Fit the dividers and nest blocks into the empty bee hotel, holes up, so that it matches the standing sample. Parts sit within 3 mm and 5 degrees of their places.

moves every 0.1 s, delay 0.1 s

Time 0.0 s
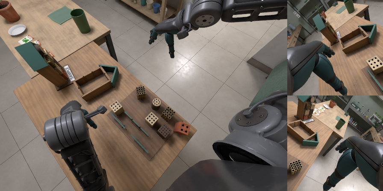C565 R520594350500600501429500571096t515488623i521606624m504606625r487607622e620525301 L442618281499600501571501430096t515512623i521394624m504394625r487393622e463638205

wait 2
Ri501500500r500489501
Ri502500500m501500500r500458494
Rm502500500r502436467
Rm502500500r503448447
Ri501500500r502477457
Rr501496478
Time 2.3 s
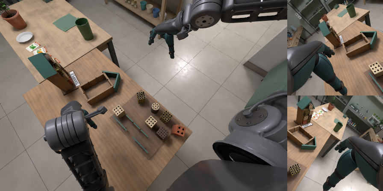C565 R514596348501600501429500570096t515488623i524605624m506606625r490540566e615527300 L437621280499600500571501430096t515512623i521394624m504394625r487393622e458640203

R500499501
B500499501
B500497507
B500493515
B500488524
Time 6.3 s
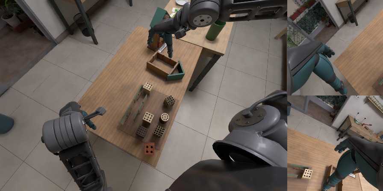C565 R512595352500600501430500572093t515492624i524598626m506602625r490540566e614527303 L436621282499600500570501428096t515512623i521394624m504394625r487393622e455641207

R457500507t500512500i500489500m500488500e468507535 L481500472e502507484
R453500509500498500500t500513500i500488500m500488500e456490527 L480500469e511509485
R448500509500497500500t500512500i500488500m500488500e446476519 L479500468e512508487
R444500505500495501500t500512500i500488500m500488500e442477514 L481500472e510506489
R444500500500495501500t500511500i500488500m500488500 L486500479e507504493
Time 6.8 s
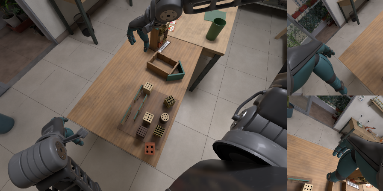C565 R489595356501600500427500569054t515512624i524579625m506582625r490540566e595525318 L426621268499600501570501428096t515512623i521394624m504394625r487393622e456644199

R458500484500496501500t500510500i500488500m500488500 L492500488
R479501465500496500500t500509500i500495500m500488500e486496502 L497500495
R503501453500496500500t500509500i500495500m500495500e513504499
R521502452500496500500t500503500m500495500
R529509456500496501500t500504500
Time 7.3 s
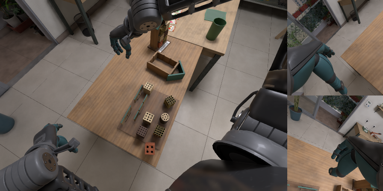C565 R476596342501600501422500563025t515526625i524566626m506567626r490540566e581520321 L423621263499600501570501428096t515512623i521394624m504394625r487393622e458645197

R530521459500496500500t500504499i500497499m500496499
R526534465499495500500t500501500i500499500m500499500
R521542472499495500500t500501500
R516549479499496500500i500501500
R512552483499496499500
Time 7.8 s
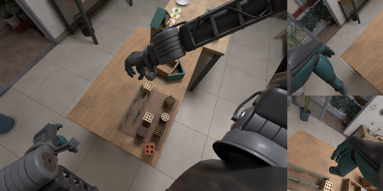C565 R489610324500600501418499557020t515529624i524564625m506564625r490540566e593526320 L423620263499600500570501429096t515512623i521394624m504394625r487393622e457645197

R509554487499496499500
R507555490500496500500
R506555492500496500500
R505555494500496500500e482530519
R503555496500496500500e480529518
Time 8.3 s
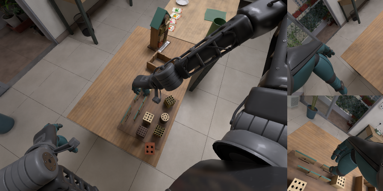C565 R493639318501600500414501551020t515529624i524564625m506564626r490540566e588540330 L423620263499600500570501429096t515512623i521394624m504394625r487393622e457645197

R502556497500496501500e477531516
R502555498500496501500e471525514
R502554499500497500500e461519512
R501545500e450507508
R501534500e440494502
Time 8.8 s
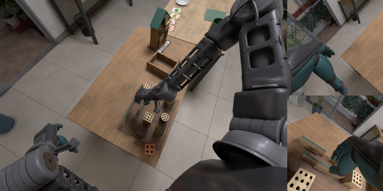C565 R494668317500600500411500545020t515529624i524564625m506564626r490540566e574553338 L423621263499600500570501429096t515512623i521394624m504394625r487393622e457645197

R500519500e451489498
R500507501e476492498
R501501501e494498499 L500500500
Re500499500
hold
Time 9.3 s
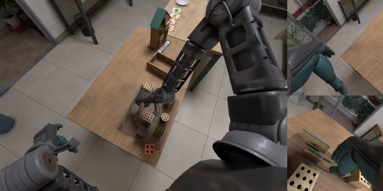C565 R494674317500600500411500545020t515529624i524564625m506564626r490540566e556551338 L423620263499600500570501429096t515512623i521394624m504394625r487393622e457645197

hold
R500495504
R501491510e514493499
R501491518e521497499
R502495523e522497500
R501498522
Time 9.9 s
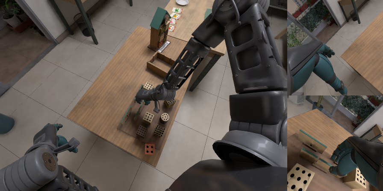C565 R494672321500600500411500545020t515529624i524564625m506564626r490540566e561549338 L423620263499600500570501429096t515512623i521394624m504394625r487393622e457645197

R501500517
R501500510
hold
hold
hold
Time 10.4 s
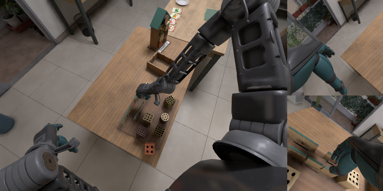C565 R495671329500600500411500545020t515529624i524564625m506564626r490540566e565549338 L423621263499600500570501429096t515512623i521394624m504394625r487393622e457645196

R499492499
R500483499
R500475500
R500472501e502471489
R500474500e502473489
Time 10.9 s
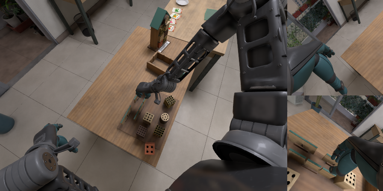C565 R495665328500600500411500545020t515529624i524564625m506564626r490540566e566543336 L423621263499600500570501429096t515512623i521394624m504394625r487393622e457645197

R500480500e506482492
R500489500e506492496
hold
hold
hold
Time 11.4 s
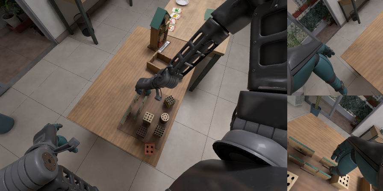C565 R495657328500600500411500545020t515529624i524564625m506564626r490540566e568535333 L423620263499600500570501429096t515512623i521394624m504394625r487393622e457645197

hold
R501499502
R502498506502501501500
R504496512503503501500e515504500
R507495515504504501500e521506500
R509493519505505502500e527507499
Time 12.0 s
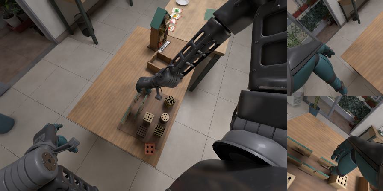C565 R496656331499600502411498547020t515529624i524564625m506564626r490540566e571536332 L423620263499600500570501429096t515512623i521394624m504394625r487393622e457645197

R511493521506506502500e529509498
R513493522506506502500e533512496
R515493522506507501500e536516494
R516494521506507500500e539520493
R517496518506507500500e539525492
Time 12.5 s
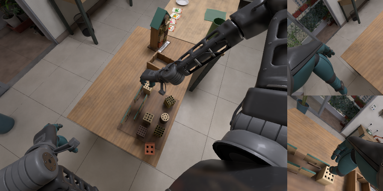C565 R502652342497599512417491555020t515529624i524564625m506564626r490540566e587541331 L423621263499600500570501429096t515512623i521394624m504394625r487393622e457645197

R517499514505507500500e539530491
R516501510503507500500e536534489
R514504505501507499500e535540487
R510506500500505498500e531545486
R505508494499503498500e524548486
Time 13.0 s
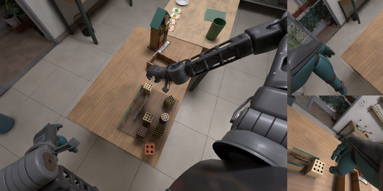C565 R511652349500598519425488565020t515529624i524564625m506564626r490540566e606557325 L423621263499600500570501429096t515512623i521394624m504394625r487393622e457645197

R499509489498501499500e518550487
R494510484496500499500e512552486
R490510480495498499500
R484507477495496499500
R481506475495494499500e496550487
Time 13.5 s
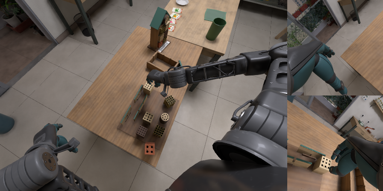C565 R510657342503599513426494567020t515529624i524564625m506564626r490540566e615583318 L423620263499600500570501429096t515512623i521394624m504394625r487393622e458645197

R478504474495493500500e491547488
R477502473495492501500e488540490
R477499474496491501500e486535491
R478498475496491501500e485532492
R480497477497492501500e485527493
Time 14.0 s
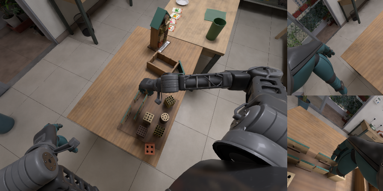C565 R499659329502600505418499557020t515529624i524564625m506564626r490540566e610605312 L423620263499600500570501429096t515512623i521394624m504394625r487393622e458645197

R482496480497493501500e486522495
R485495484498493501500e488517496
R489497489499495501500e492512497
R494498493499497501500e495507498
hold
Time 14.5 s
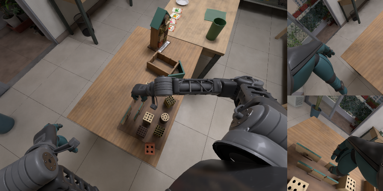C565 R491657319500600501411500546020t515529624i524564625m506564626r490540566e603616310 L423620263499600500570501429096t515512623i521394624m504394625r487393622e458645197

hold
R500500500
hold
hold
R500507500
R500516501
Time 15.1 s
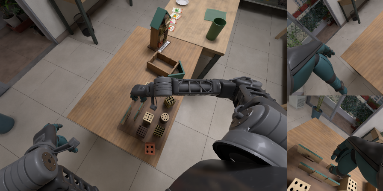C565 R490657318500600500411500545020t515529624i524564625m506564626r490540566e603617310 L423620263499600500570501429096t515512623i521394624m504394625r487393622e458645197

R500528500
R499535500
R499534500
R500526500
R500515500
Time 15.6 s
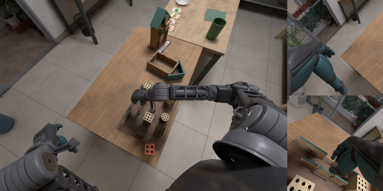C565 R490672318500600500411500545020t515529624i524564625m506564626r490540566e603621306 L423620263499600500570501429096t515512623i521394624m504394625r487393622e458645197

R500506500
R500501500
hold
hold
R502504500
R505511499
